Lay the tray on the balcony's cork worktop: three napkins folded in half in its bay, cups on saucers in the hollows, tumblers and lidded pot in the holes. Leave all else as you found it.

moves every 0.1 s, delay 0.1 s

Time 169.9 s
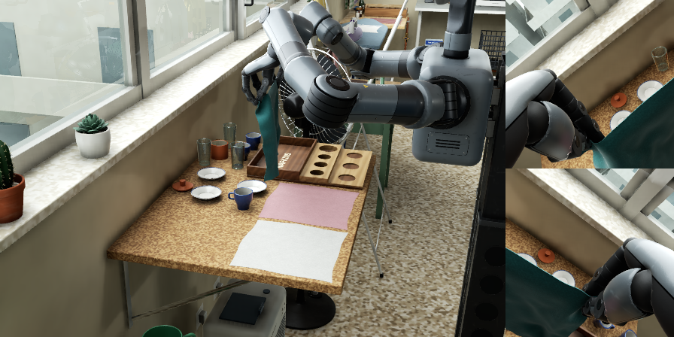C522 R518614691498600493403500524000t513546623i524549625m506555625r487548621e594613749 L506614651502600507594500466000t507453621i523460621m506443628r487453621e542587553

hold
R500500501
hold
R501499502 L500500501
R500499507 L501500507
R500500513 L502500515
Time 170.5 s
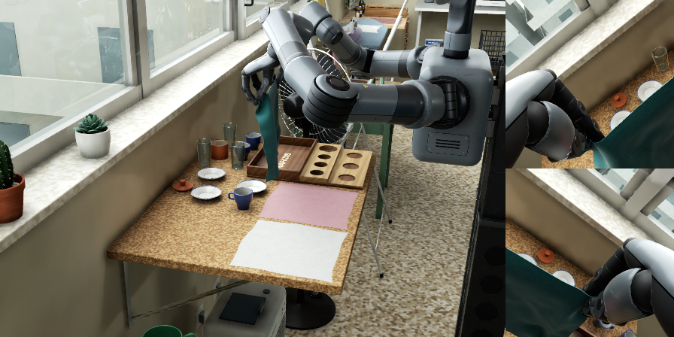C522 R518613692498600493403500524000t513546623i524549625m506555625r487548621e594613749 L506614651502600507594500466000t507453621i523460621m506443628r487453621e541587554

R500501522 L503500524
R500501529 L503501532
R500500533 L504502535
R500500533500499500500 L504501534
R500500532 L503501533i499511494
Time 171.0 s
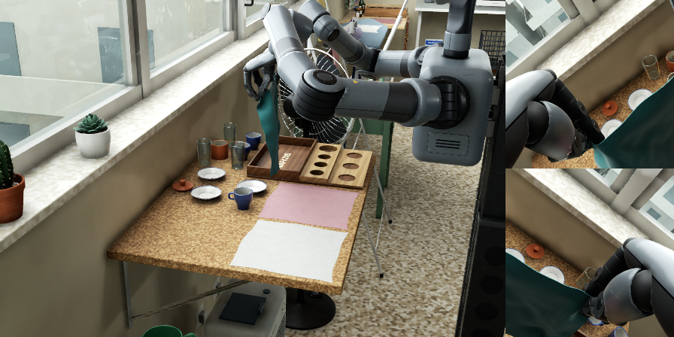C522 R518614706498600493403500524000t513546623i524549625m506555625r487548621e603613755 L508614666503600506594500466000t507453621i523460621m506443628r487453621e535586569

R501500531 L503501533
R501501532 L503502533
R502502533 L502502533
R502503535 L502503534
R502503535 L503503534
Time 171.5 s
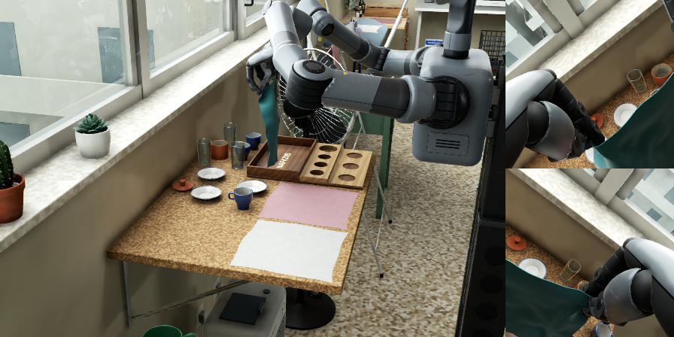C522 R518614723499600493403500523000t513546623i524549625m506555625r487548621e612614759 L509615684503600506594500466000t507453621i523461621m506443628r487453621e533585587

R503504535 L503503534
R503504534 L502504534
R503505533 L502505533
R503506532 L503505532
R503507531 L503507530
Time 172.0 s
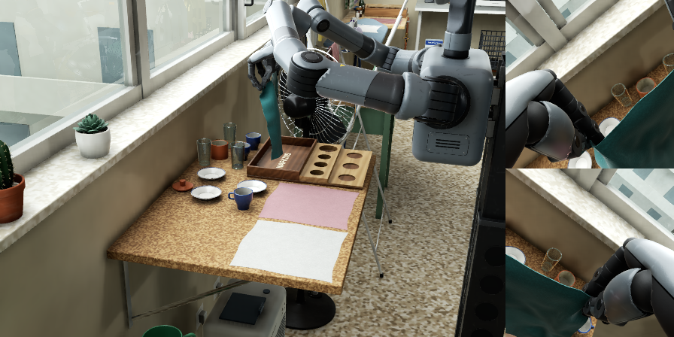C522 R520617742499600493403500523000t513546623i524549625m506555625r487548621e621614761 L510618703503600506594500466000t507453621i523461621m506443628r487453621e535584604

R503508530 L503508529
R503511526 L503511526
R503513522 L503513521
R502511516 L502511516
R501508510 L501508511
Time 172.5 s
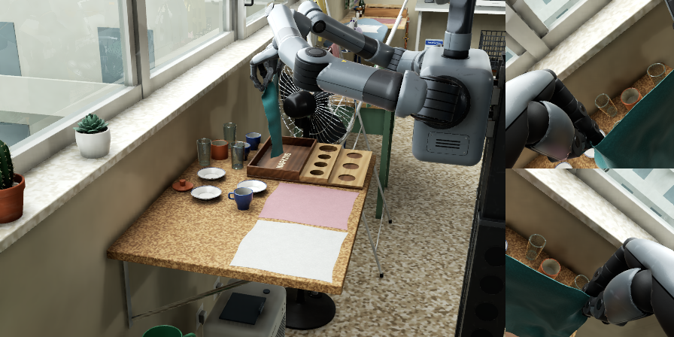C522 R521623757499600493403500523000t513546623i524549625m506555625r487548621e626616762 L511623717503600506594500466000t507453621i523461620m506443628r487453621e539586617

R500505504
hold
L500500499
hold
R501499500
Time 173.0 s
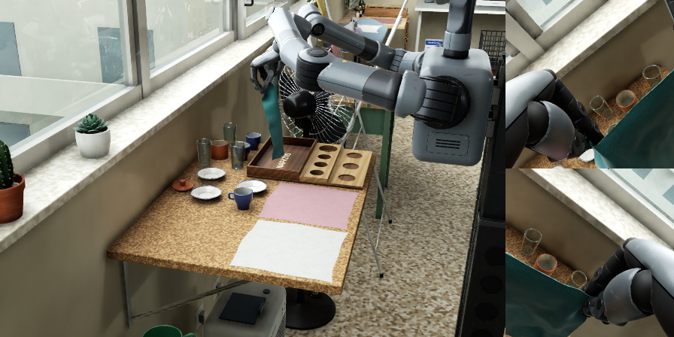C522 R521624758499600494403500523000t513546623i524549625m506555625r487548621e626616762 L511625719502600507594500466000t507453621i523461620m506443628r487453621e540586618

hold
hold
R500500500
hold
hold
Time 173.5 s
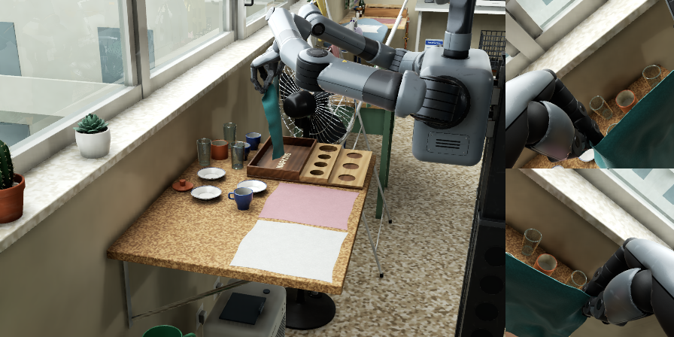C522 R521624758499600494403500523000t513546623i524549625m506555625r487548621e627616762 L511625719502600507594500466000t507453621i523461620m506443628r487453621e540586618

hold
hold
R500499499
hold
hold
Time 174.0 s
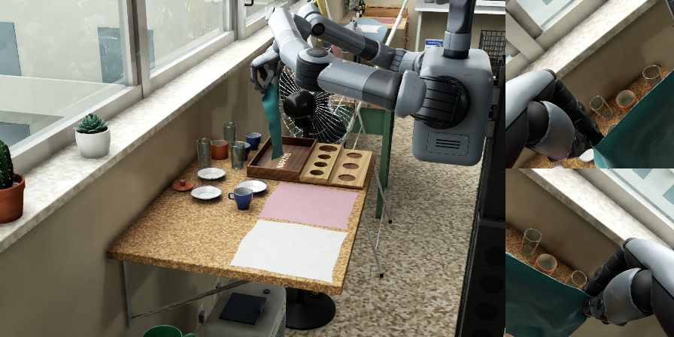C522 R521624758499600494403500523000t513546623i524549625m506555625r487548621e627616762 L511625719502600507594500466000t507453621i523461620m506443628r487453621e540586618

hold
hold
hold
hold
R502501498 L503501499
R505503497 L505502498
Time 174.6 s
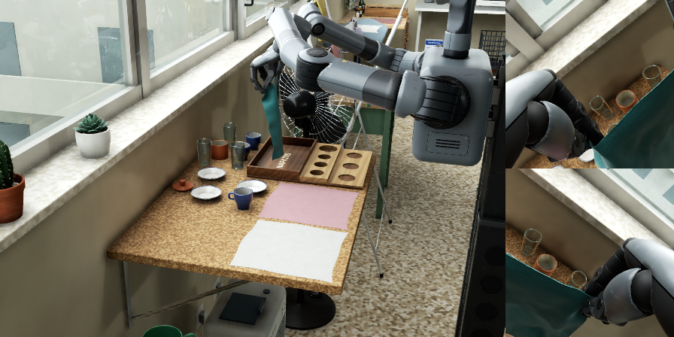C522 R521624758499600494403500523000t513546623i524549625m506555625r487548621e627616762 L512625719502600507594500466000t507453621i523461620m506443628r487453621e540586618

R508504497 L508504496e498504497
R510505496e513500501 L510505495e498505496
R511505495499500501500 L511505495e497505496
R511505495 L511505495e497503496
R511506495 L511506495499499500500
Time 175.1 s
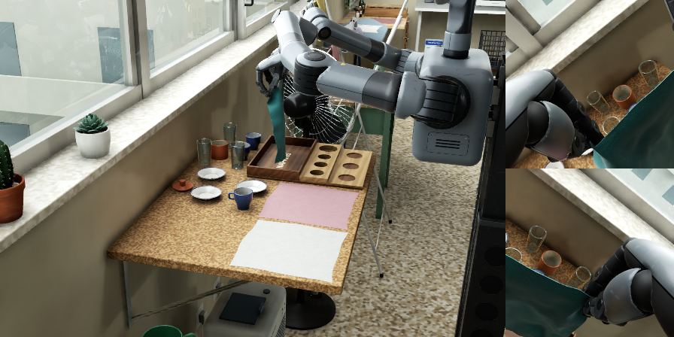C522 R526627756498600493403499523000t513546623i524549625m506555625r487548621e632616763 L516628717502600507594500466000t507453621i523461620m506443628r487453621e539588616

R511506496 L511506496
R512507497500500499500 L511506497
R512505497 L512506497
R513505496 L513506496
R514505495 L514505495
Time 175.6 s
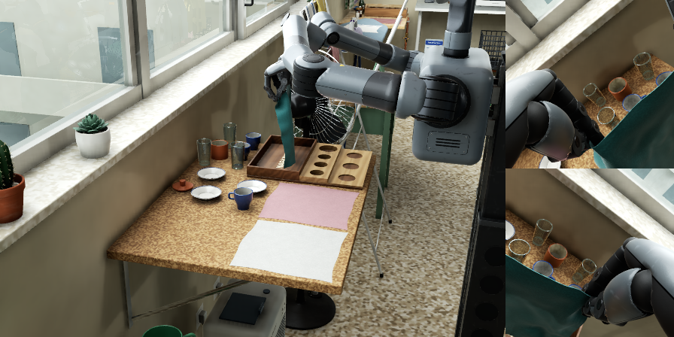C522 R533630754498600493403500523000t513546623i524549625m506555625r487548621e640618762 L523631715502600506594500467000t507453621i523461620m506443628r487453621e538589614

R513506496 L513505495500500499500
R512506497 L512506496
R508507497 L508507498
R504508498 L504508499
R501511499 L501510500
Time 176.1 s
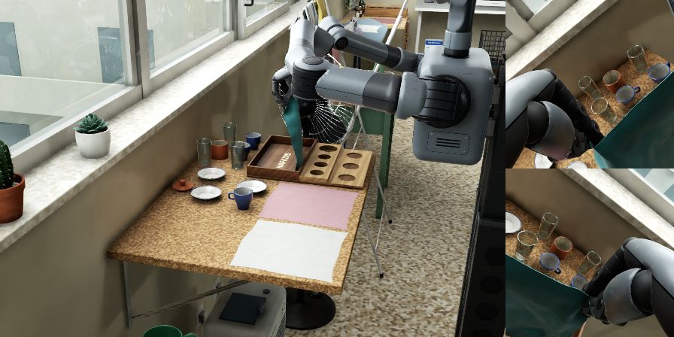C522 R538634752498600493403500523000t513546623i524549625m506555625r487548621e646619762 L528634713503600506594500467000t507453621i523461620m506443628r487453621e537590613

R498512500 L498512500
R495511502 L495511501
R492509503 L492509502
R489507502 L489507503
R488507503 L488507503
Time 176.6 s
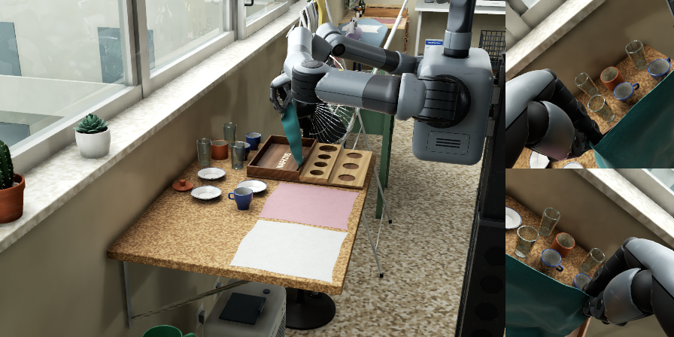C522 R535639753499600493403500523000t513546623i524549625m506555625r487548621e644621761 L525640714503600506594499467000t507453621i523461620m506443628r487453621e537593614

R489508503 L489508503
R490508502 L490508503
R491508502 L491508502
R492508503 L491508502
R492507502 L492507502
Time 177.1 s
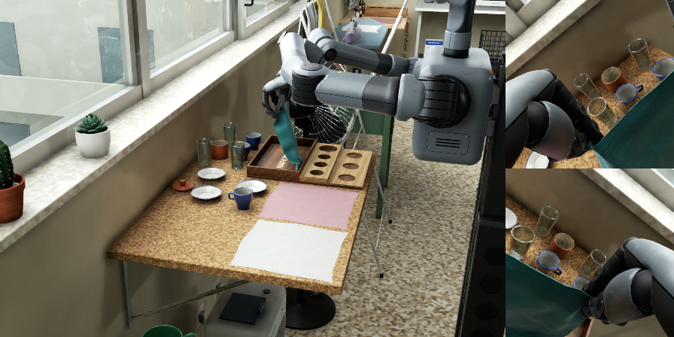C522 R529644755499600493403500523000t513546623i524549625m506555625r487548621e640623761 L520645716503600506594499467000t507453621i523461620m506443628r487453621e538595615

R493506502 L493506502
R495505501 L495505501
R496503501 L496503501
hold
R500500500500500501500 L500500500
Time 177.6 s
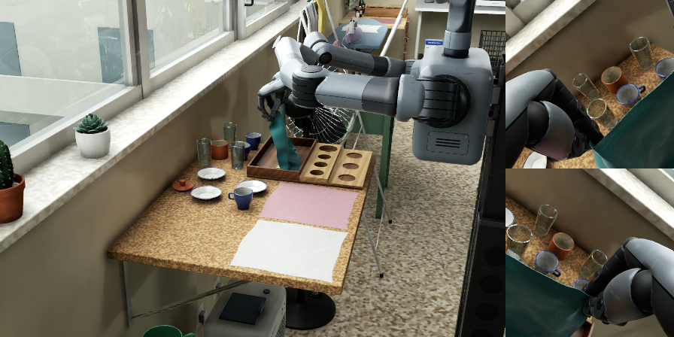C522 R526646756499600493403500523000t513546623i524549625m506555625r487548621e638624760 L517647716503600506594499467000t507453621i523461620m506443628r487453621e538596615

hold
hold
R500500499
hold
L500500499
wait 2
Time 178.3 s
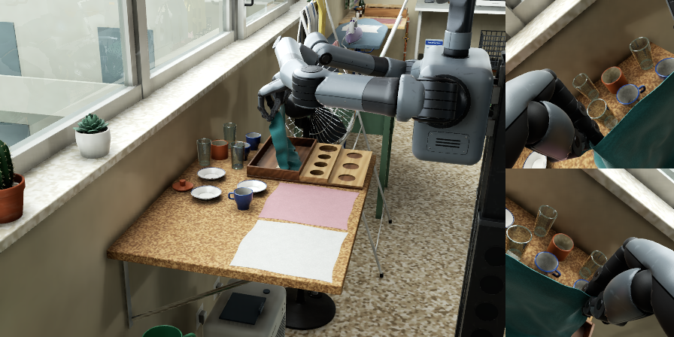C522 R526646756498600493403500523000t513546623i524549625m506555625r487548621e638624760 L517647716503600506594499467000t507453621i523461620m506443628r487453621e538596615

hold
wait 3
R502494500 L501494500
R504487500 L503488500
R508480500 L506481500500500501500
R511476500501500499500 L509477499
